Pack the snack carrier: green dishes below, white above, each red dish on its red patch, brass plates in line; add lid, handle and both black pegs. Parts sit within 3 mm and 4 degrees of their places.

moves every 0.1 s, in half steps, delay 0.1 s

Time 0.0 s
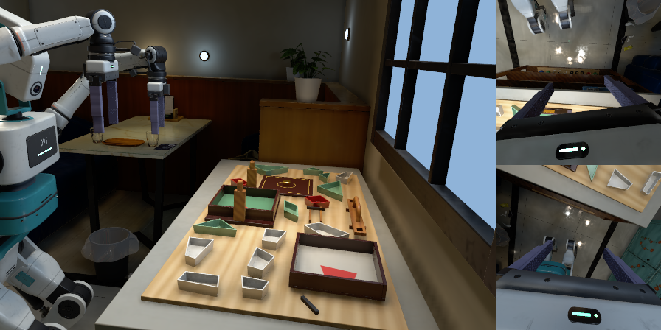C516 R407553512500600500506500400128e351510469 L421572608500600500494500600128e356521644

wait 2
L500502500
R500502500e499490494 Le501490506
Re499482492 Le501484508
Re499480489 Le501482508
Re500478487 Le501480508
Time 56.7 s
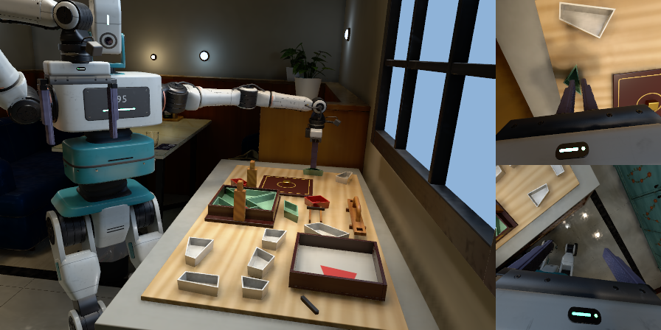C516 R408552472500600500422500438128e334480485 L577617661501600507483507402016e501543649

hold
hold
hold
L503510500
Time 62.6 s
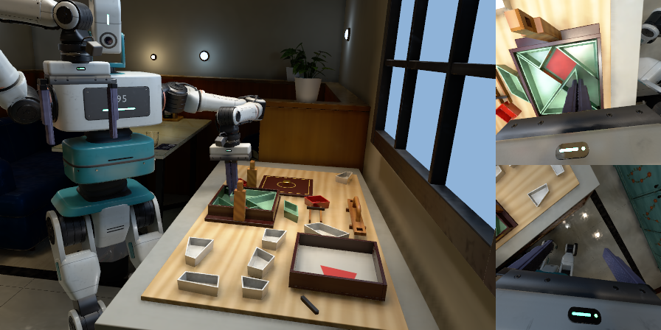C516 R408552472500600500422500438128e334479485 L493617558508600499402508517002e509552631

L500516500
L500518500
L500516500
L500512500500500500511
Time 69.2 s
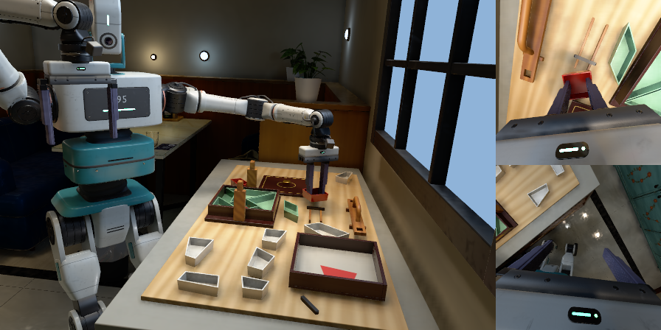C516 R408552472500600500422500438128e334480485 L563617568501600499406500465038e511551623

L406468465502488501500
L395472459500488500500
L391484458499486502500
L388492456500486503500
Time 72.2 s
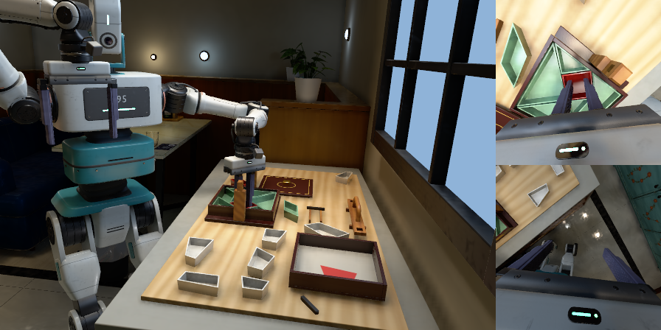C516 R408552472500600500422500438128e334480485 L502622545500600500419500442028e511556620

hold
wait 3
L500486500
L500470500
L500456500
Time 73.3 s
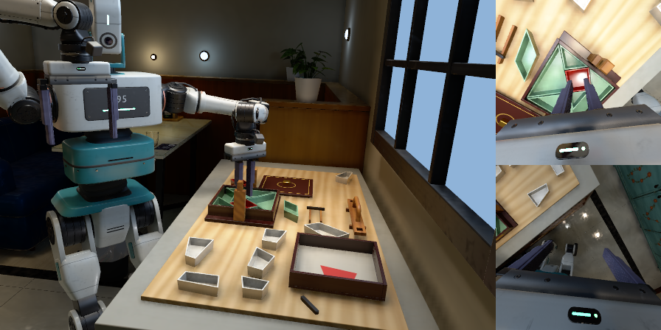C516 R408552472500600500422500438128e334480485 L502609545500600499419500441028e512553619

L500416500e505464486
L500434500e505460491
L500454500e503466492
L500478500e501482498
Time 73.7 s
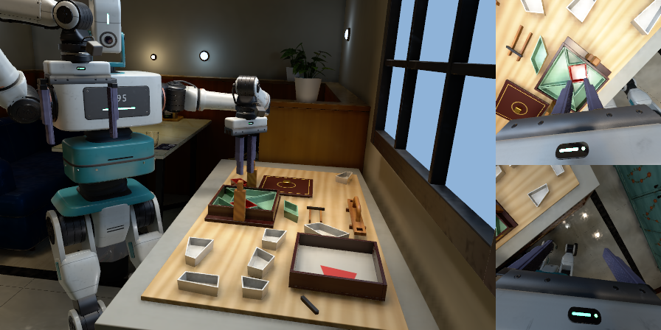C516 R408552472500600500422500438128e334479485 L502590545501600499419500442028e513545616

L500494500
hold
hold
hold
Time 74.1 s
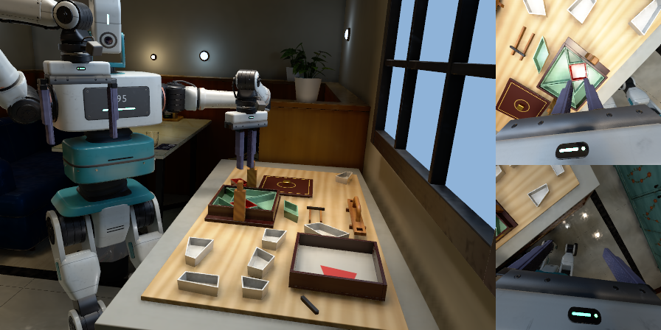C516 R408552472500600500422500438128e334479485 L502587545500600500419500442028e513543616

B500500504
B500500511
B500500519
B500500526
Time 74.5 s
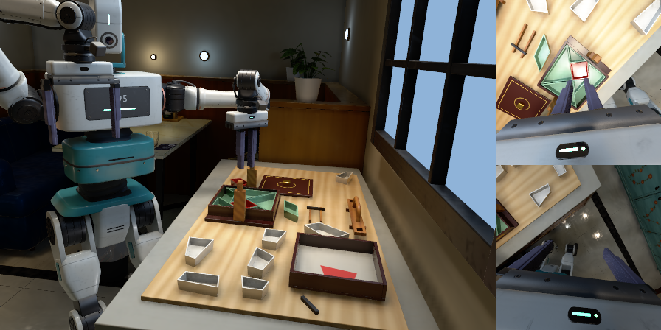C516 R410552472500600500423500436128e336479484 L503587548500600500420500440028e513543618

R502500501 L502500501 B500500533
B500500540
B500500547
L499500502 B500500553
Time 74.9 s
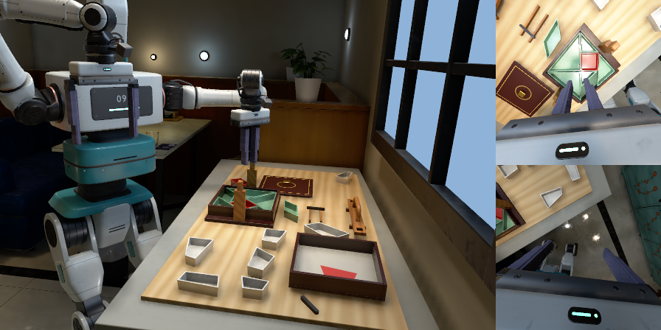C516 R422552476500600500431500428128e345479480 L506587561500600500427500431028e508543631

B500500558
R502500501 B500500563
L502500501 B500500568
B500500572
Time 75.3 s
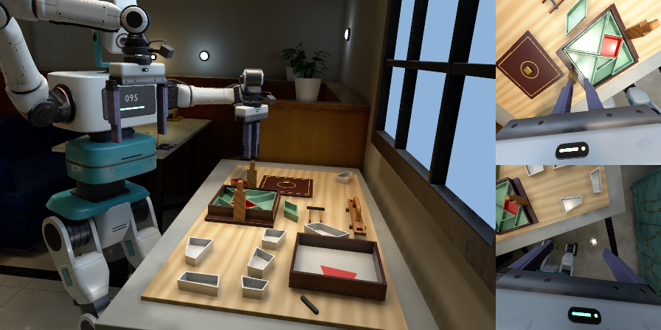C516 R440552486500600500445500416128e363479475 L507587585501600500441500419028e497543652

B500500576
B500500578
B500500580
B500500581
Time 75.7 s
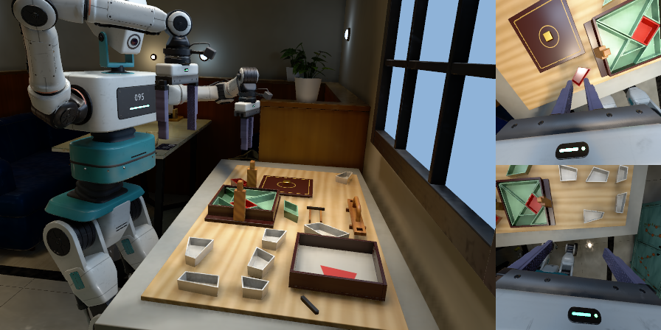C516 R460552502500600500466500406128e388479474 L502587614501600500462500408028e477543677

B500500582
B500500582
B500500581
B500500579
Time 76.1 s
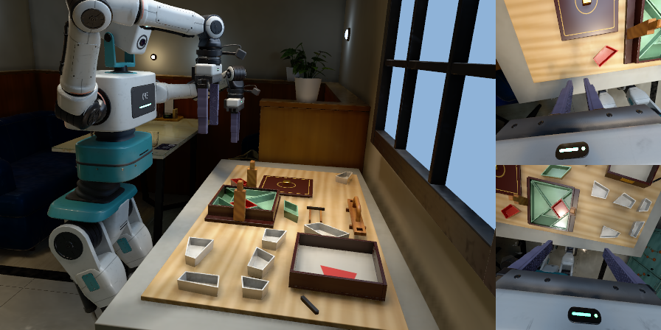C516 R477552525500600500491500400128e414479479 L489587643501600500486500401028e449543698

B500500577
B500500574
B500500571
B500500566
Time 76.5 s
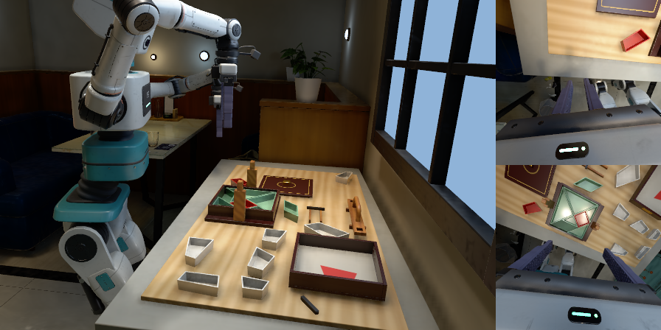C516 R487552549500600500514500401128e437479490 L471587667501600500510500400028e419543711

B500500561
B500500556
B500500550
B500500544
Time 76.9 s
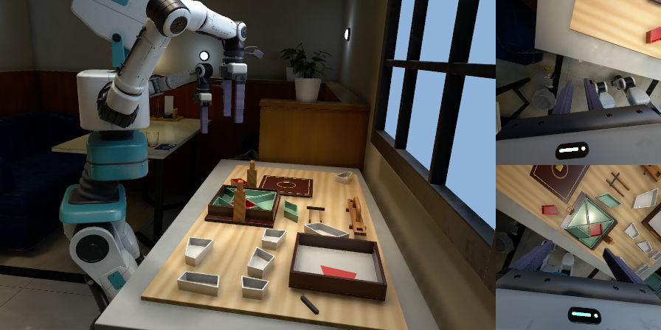C516 R491552569500600500532500405128e453479502 L454587682501600500528500404028e393543715

R501500498 L501500498 B500500537
B500500530
B500500523
B500500515
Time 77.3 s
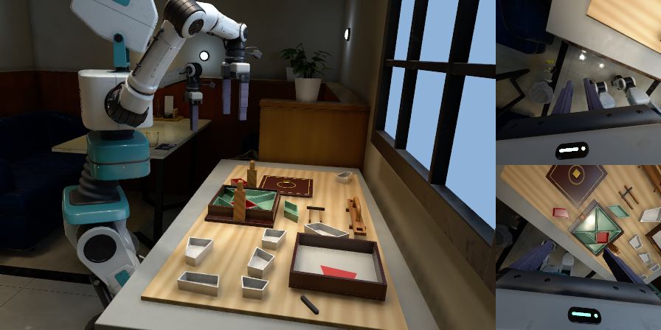C516 R491552580500600500542500409128e461479511 L442587689501600500538500407028e377543716

R500500497 L501500498 B500500507
hold
hold
hold
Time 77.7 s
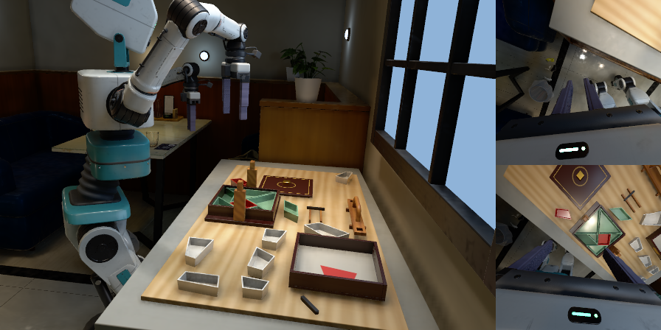C516 R491552582500600500544500410128e463479513 L440587690500600500540500408028e373543716

hold
R508508493500510500460e511510493
R517518488500522500460e521520486
R526528482500530500460e529528482
R533536477500540500500e536538477
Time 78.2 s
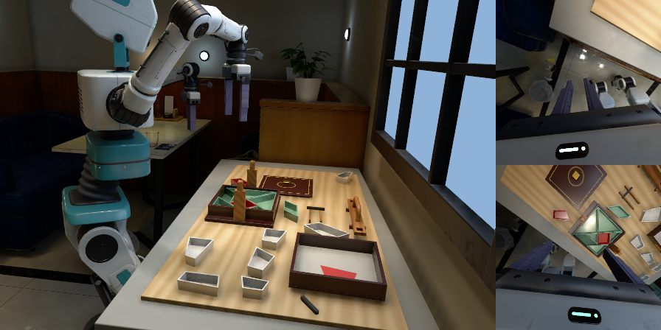C516 R493554581500600500537500407128e465482511 L440587690500600500540500408028e373543716

R543552470500554500460e543554470
R555568462500568500460e550568465
R563574458500576500460e549576462
R564574456500578500460e544582463
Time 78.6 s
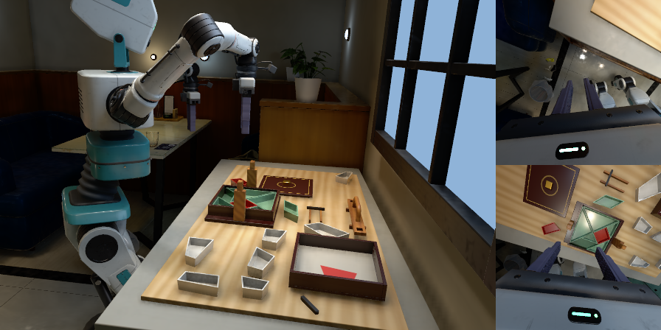C516 R503565574500600500497500400088e475493505 L440587690500600500540500408028e373543716

R564576456500578500460e536582467
R564576456500580497460e524564476
R563574458500580497466e518556481
R562574457500578500500e514550485
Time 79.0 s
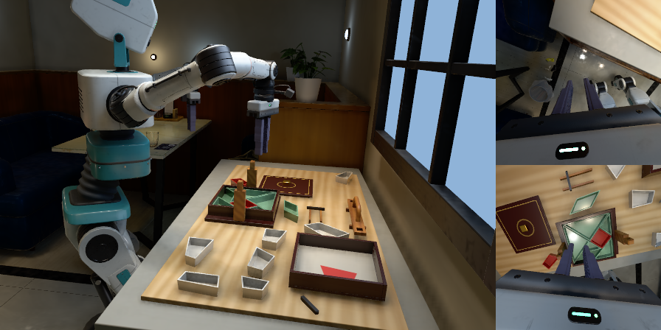C516 R517582564500600500441500419013e482510498 L440587690500600500540500408028e373543716

R563576455500578500500e515550491
R563576458500578497500e514546495
R560572458500576497500e513536503
R555568462501570498500e511526506
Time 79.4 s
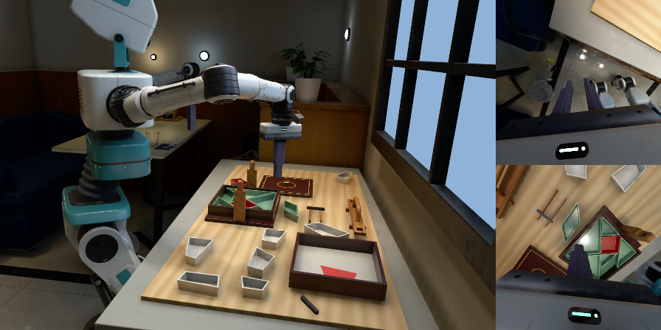C516 R531599555499600500406499467000e486521496 L440587690500600500540500408028e373543716

R542562472501552498500e511530506
R526556482498532499500e511536506
R515544491498516499500
R506532499
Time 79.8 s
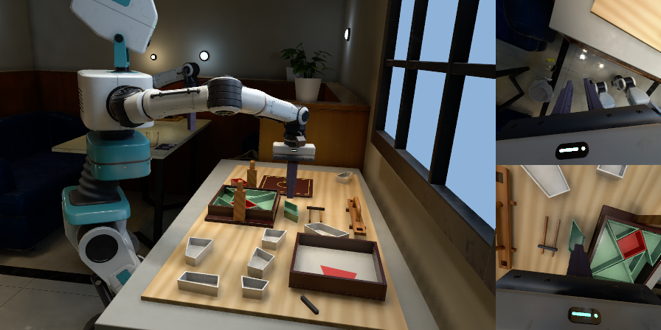C516 R540613548499600500400499508000e488528497 L440587690500600500540500408028e373543716

R502516501501500498500
hold
R498500499
hold
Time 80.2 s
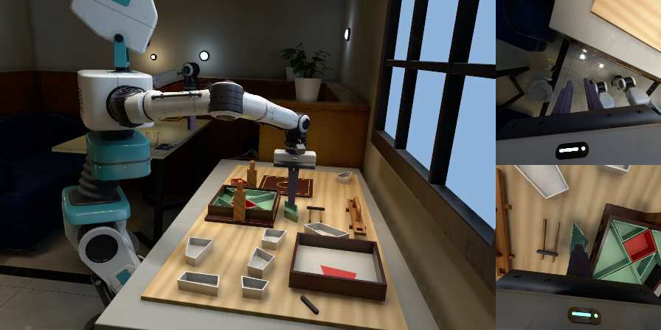C516 R541618548500600500400500510000e489530498 L440587690500600500540500408028e373543716

hold
R500510503
R499522504
R500526503498500499500
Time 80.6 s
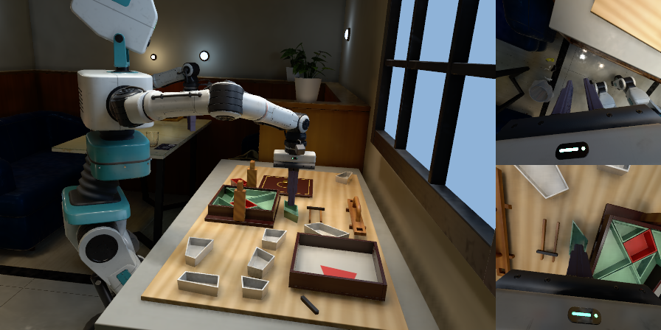C516 R541618548500600500400500510000e489530498 L440587690500600500540500408028e373543716

R500524500
R498520499
R500516500500500500528
R502510501
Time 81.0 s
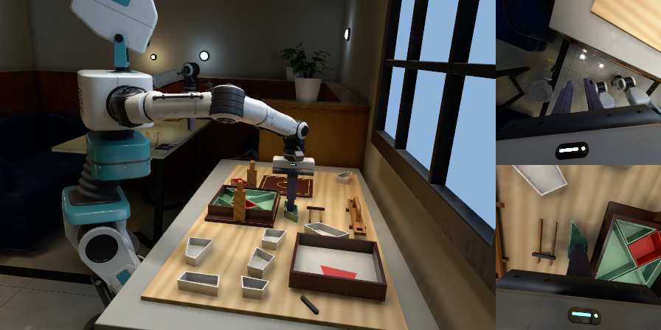C516 R540624548500600499400500510000e490532499 L440587690500600500540500408028e373543716

R500506500
hold
hold
hold
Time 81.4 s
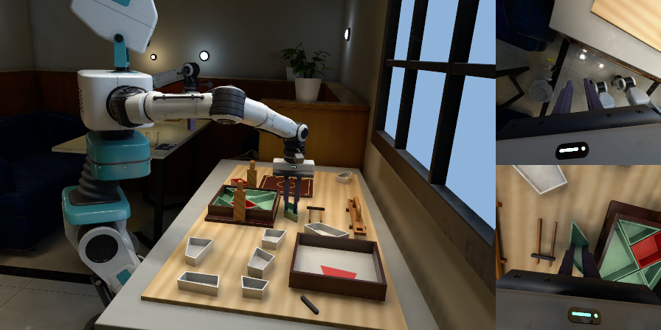C516 R541625548500600499400501510018e490533499 L440587690500600500540500408028e373543716

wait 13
R500486500
R500468500
R498452503
R491444505
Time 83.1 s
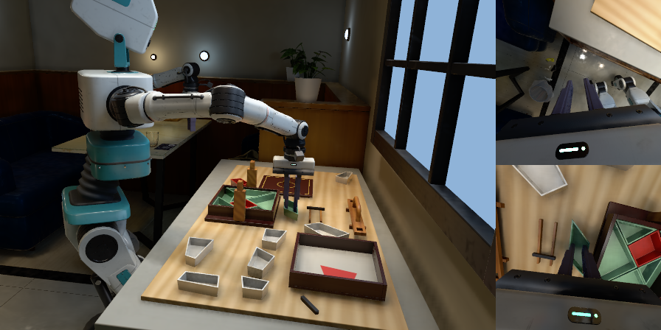C516 R541622548500600499400500510018e489532498 L440587690500600500540500408028e373543716

R473446509
R449454516502502501500
R419472526502504501500
R395488535500504500500e483482477
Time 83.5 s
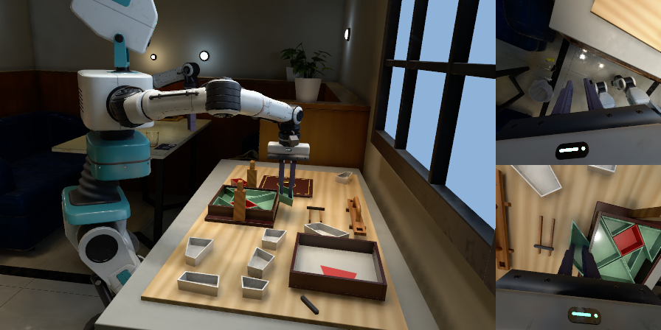C516 R534611550500600500401500510018e487527494 L440587690500600500540500408028e373543716

R381496539499506502500
R377498541
R381500539502504501500
R390500534502506501500
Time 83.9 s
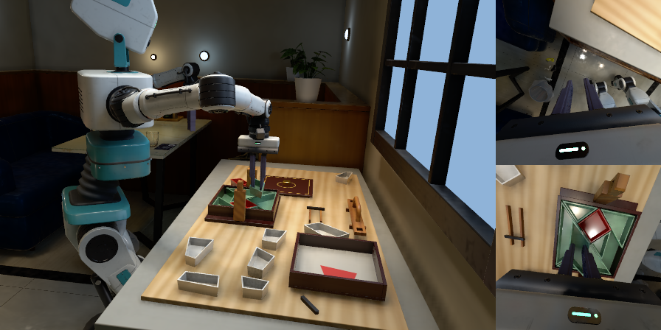C516 R509609559501600499401501514018e484525490 L440587690500600500540500408028e373543716

R412504528
R437510522500502503500
R462516513
R479518507
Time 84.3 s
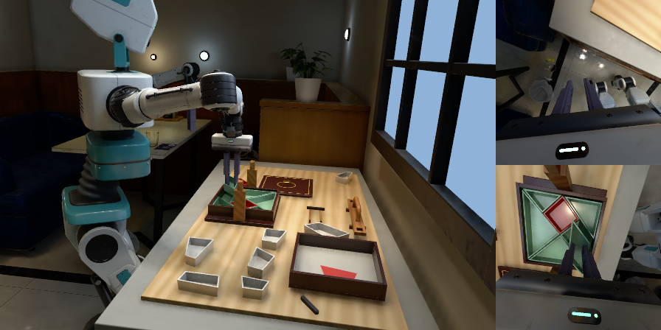C516 R490610565501600500401501517018e485524492 L440587690500600500540500408028e373543716

R490514503
Re500494503
hold
R502498501
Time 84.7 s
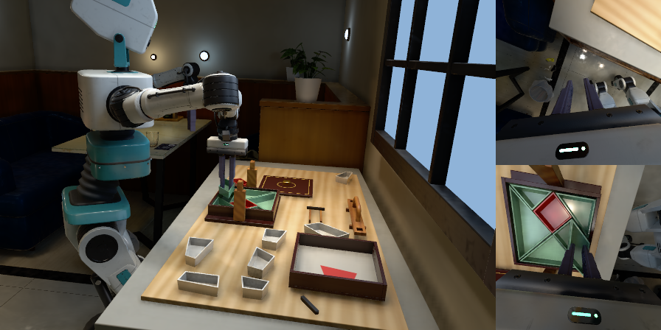C516 R487613566500600500401500517018e486524494 L440587690500600500540500408028e373543716

hold
hold
hold
R500510500
R501520498
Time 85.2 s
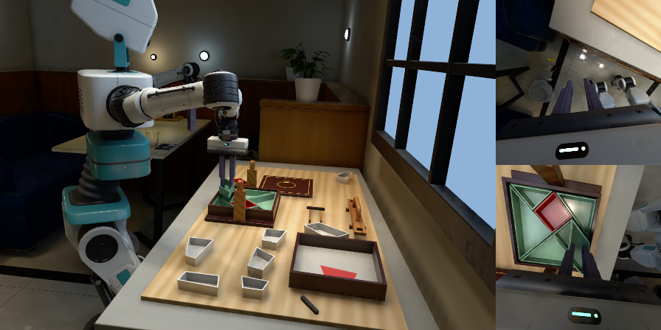C516 R487613566500600500401500517018e485523494 L440587690500600500540500408028e373543716

R503524500
R502524501
R499522502
R498520499
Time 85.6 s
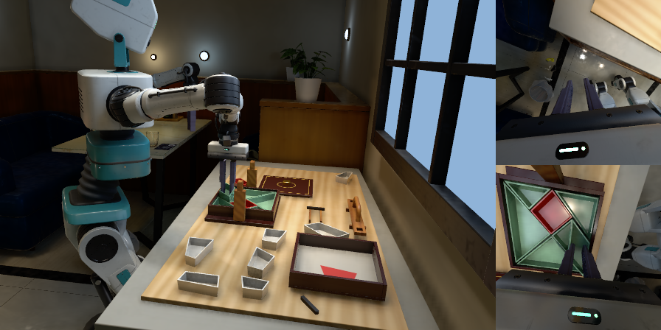C516 R488618566500600500401500517018e487525495 L440587690500600500540500408028e373543716

R500516500
R500512500500500500491
R500508500
R500504500
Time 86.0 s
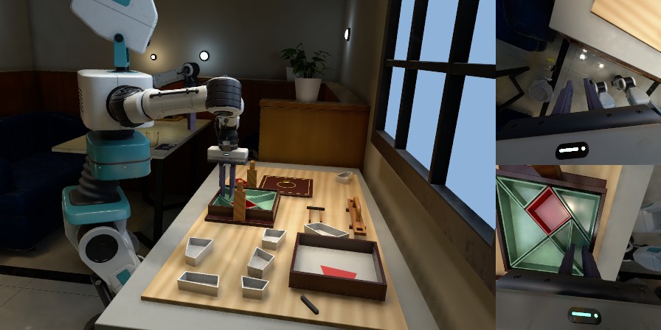C516 R488621566500600500401500517018e487527496 L440587690500600500540500408028e373543716

R500502500
hold
hold
hold
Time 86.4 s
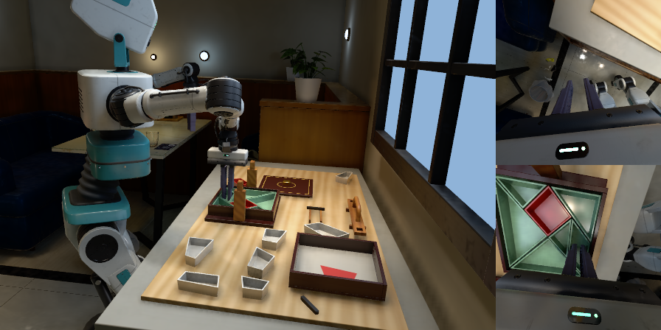C516 R488622566500600500401500517008e487527496 L440587690500600500540500408028e373543716

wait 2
R500484500
R500466500
R502450497
R505440486
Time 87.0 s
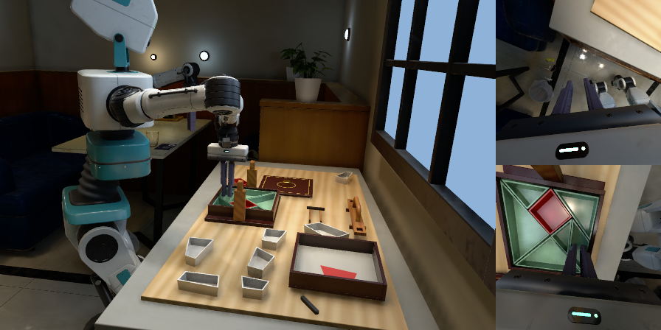C516 R488617566500600500401500517008e487526495 L440587690500600500540500408028e373543716

R518434461
R532432433500502500521e452496432
R541428415
R544428408
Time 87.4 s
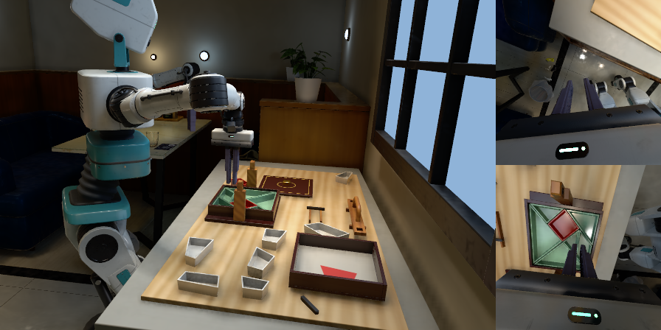C516 R493602555500600501402500518008e479524484 L440587690500600500540500408028e373543716

R545432406
R546440402497502500500
R552464394
R556492386
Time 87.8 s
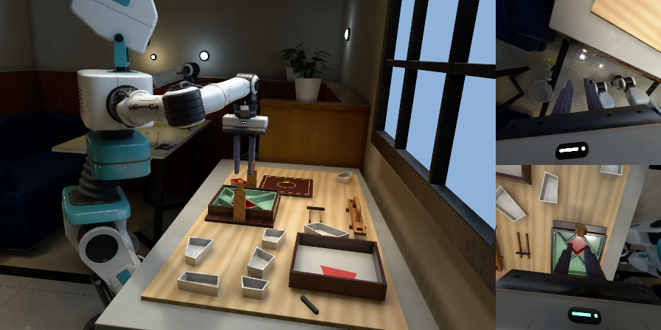C516 R502588534500600501402500518029e467531470 L440587690500600500540500408028e373543716

R556518386497502500500
R554536388
R554544388
R554546388
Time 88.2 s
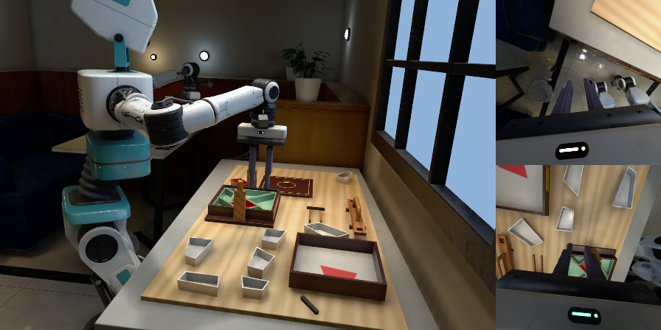C516 R514593510499600501402499519029e458540463 L440587690500600500540500408028e373543716

R554546388
R554546388497502498500
R552544391
R550542397
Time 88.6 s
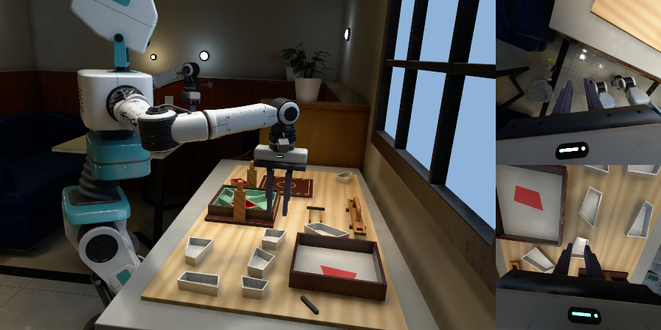C516 R525602485499600501402499520029e455543461 L440587690501600500540500408028e373543716

R542538413
R533534435496502499500
R522528459
R512524479
